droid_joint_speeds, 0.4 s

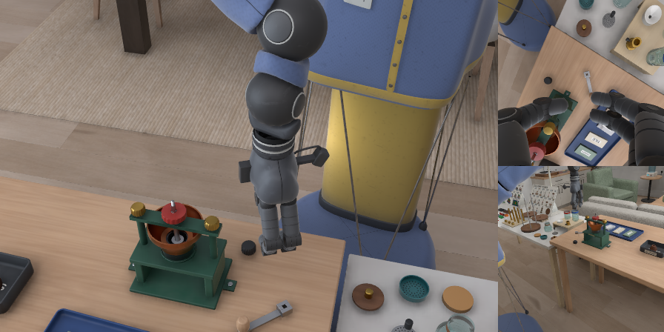R joints 121 18 -117 104 -68 25 137, 731 -11 205, -1 -1 -100, 80 60 -1, 34, tips 0 -32 159, 15 24 160, -15 25 160. Torso joints 581. Camera 1332 227 925, -68 -31 -67, -41 91 0

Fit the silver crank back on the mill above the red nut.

[-0.11, -0.07, -0.05, -0.01, 0.10, -0.11, -0.18, 0.82, 0.000, 0.011, -0.001, 0.000, 0.000, 0.000, 0.000, 0.000, 0.000, 0.000]
